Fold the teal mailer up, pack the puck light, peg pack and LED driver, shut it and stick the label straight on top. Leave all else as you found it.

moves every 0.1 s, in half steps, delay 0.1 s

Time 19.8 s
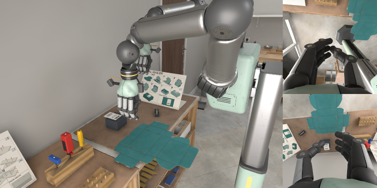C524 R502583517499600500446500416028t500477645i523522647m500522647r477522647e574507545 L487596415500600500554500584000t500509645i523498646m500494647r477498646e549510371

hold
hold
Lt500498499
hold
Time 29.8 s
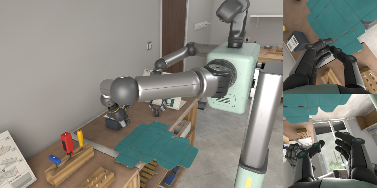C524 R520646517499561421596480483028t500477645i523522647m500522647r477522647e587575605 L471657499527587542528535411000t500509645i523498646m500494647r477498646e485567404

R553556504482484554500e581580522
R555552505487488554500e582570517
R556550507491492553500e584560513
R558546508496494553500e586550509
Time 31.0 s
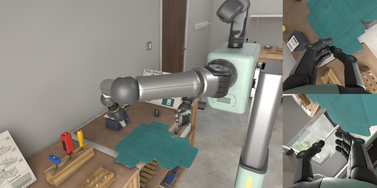C524 R556675523460540418565576505028t500476645i523522647m500522647r477522647e642604610 L471657499527587542528535411000t500509645i523498646m500494647r477498646e485567405

R556520509521498529500e557488492
R551518510521498525500e552486493 L502498499
R549514509518498521500e545484493
R547512510517498520500e541482493
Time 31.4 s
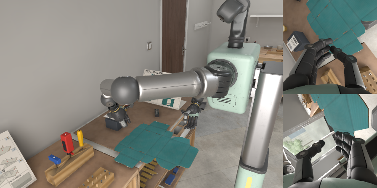C524 R567679525453544423548585519028t500476645i523522647m500522647r477522647e654601608 L471657499527587542528535411000t500509645i523498646m500494647r477498646e485567405

R543510508518496517500e535482495
R538508507517496515500e526484496
R532506506515496512500e524484497
R528504503513496509500
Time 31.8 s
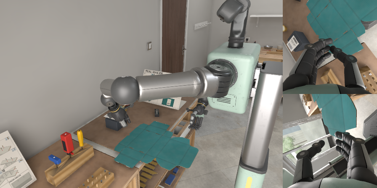C524 R576682527449547428536588532028t500476645i523522647m500522647r477522647e663597607 L471657499527587542528535411000t500509645i523498646m500494647r477498646e485567405

R524504504510498508500
R518502503507498507500
R514500500505498504500
R507500500504500502500
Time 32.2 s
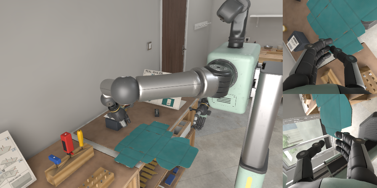C524 R580682528448549430531587539028t500476645i523522647m500522647r477522647e666594606 L471657499527587542528535411000t500509645i523498646m500494647r477498646e485567405

hold
hold
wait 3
R501498497
R500498496
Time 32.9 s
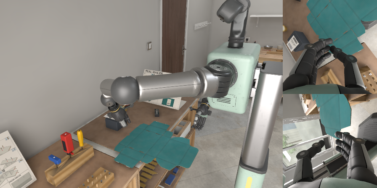C524 R581683528448550431530587540028t500476645i523522647m500522647r477522647e667594606 L471657499527587542528535411000t500509645i523498646m500494647r477498646e485567405

hold
hold
R502500499
R502506496498498501500 L505502504
R503540482487496509500 L517518530497500495500
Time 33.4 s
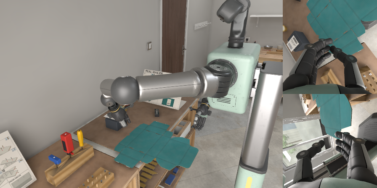C524 R581683528448550431530587540028t500476645i523522647m500522647r477522647e666594606 L471657499527587542528535411000t500509645i523498646m500494647r477498646e485567405

R502576466473492517500 L532538558494502490500
R499592458467490523500 L540548574493502485500e482526590
R497586459469492522500 L538546575493500485500e487524591
R493568452477494517500 L539546572492500488500
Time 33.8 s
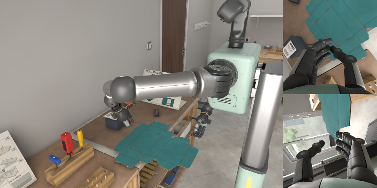C524 R580696522447531421518595526028t500476645i523522647m500522647r477522647e659610603 L476664510533586539529530409000t500509645i523498646m500494647r477498646e482571418

R484546446488496510500 L541546569492500488500
R478528447 L541546568494500487500
R476514456500500500500 L537546569494500487500
R477508460 L539548572494500487500
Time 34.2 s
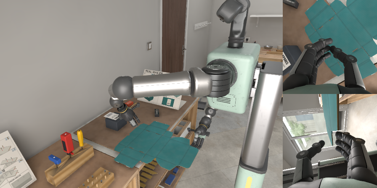C524 R577707511448517416509599514028t500476645i523522647m500522647r477522647e651626594 L485674526542584534532521408000t500509645i523498646m500494647r477498646e481578438

R480504468 L537544569494500490500
R490502480 L524526542496500493500
L508506509
hold
